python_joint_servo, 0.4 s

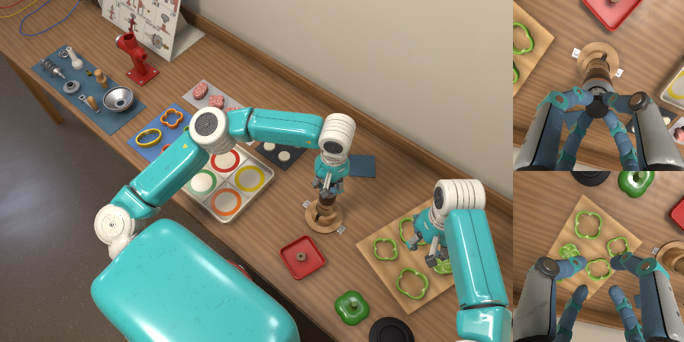R joints 136 73 -113 94 127 -91 -23, 451 -307 245, 0 0 -100, 49 87 0, 40, tips 0 -27 124, 27 0 123, 0 26 124, -27 0 124. L joints 115 18 -70 61 -73 101 -133, 466 -43 199, 0 0 -100, -92 38 0, 20, tips 0 15 123, 17 0 122, 0 -18 123, -16 0 123. Torso joints 349. Base. Camera -22 -284 1166, 36 37 -86, 64 -77 -6
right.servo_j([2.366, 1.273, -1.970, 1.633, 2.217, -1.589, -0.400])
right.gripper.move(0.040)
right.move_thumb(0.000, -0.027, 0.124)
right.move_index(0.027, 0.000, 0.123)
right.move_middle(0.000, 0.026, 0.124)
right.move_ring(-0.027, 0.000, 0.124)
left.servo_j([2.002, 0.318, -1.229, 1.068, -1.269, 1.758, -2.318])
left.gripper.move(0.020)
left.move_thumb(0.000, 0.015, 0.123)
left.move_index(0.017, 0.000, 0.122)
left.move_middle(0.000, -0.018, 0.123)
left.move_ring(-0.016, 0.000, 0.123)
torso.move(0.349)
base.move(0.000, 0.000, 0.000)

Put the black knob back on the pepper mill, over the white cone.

right.move_thumb(0.000, -0.026, 0.124)
right.move_index(0.026, 0.000, 0.123)
right.move_middle(0.000, 0.027, 0.124)
left.servo_j([1.987, 0.313, -1.203, 1.066, -1.293, 1.775, -2.648])
left.gripper.move(0.029)
left.move_thumb(0.000, 0.019, 0.123)
left.move_index(0.022, 0.000, 0.123)
left.move_middle(0.000, -0.024, 0.123)
left.move_ring(-0.019, 0.000, 0.123)
